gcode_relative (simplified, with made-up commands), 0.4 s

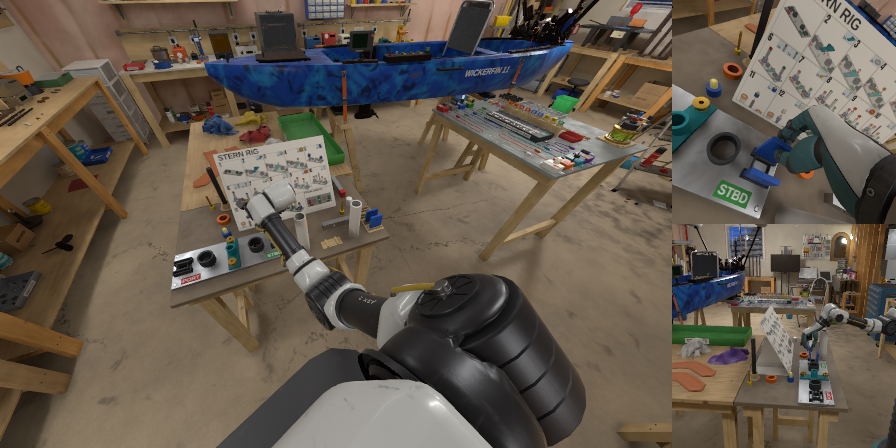R 625 -255 959, 5 12 -99, 94 -34 0, 3, tips 15 37 124, 23 55 125, 7 55 125, -10 42 56, -22 42 51. Base. Head -41 47. Camera 53 -56 1546, 51 -45 -73, -66 -75 0

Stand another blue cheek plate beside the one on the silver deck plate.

G91 G1 X-1.0 Y-0.2 Z-3.0 A-0.6 B-3.3 C-0.5 S0.5
M100 (thumb) -2.0 -1.6 1.0
M100 (ring) 0.5 1.4 -0.4
M100 (little) -0.4 0.0 -1.0
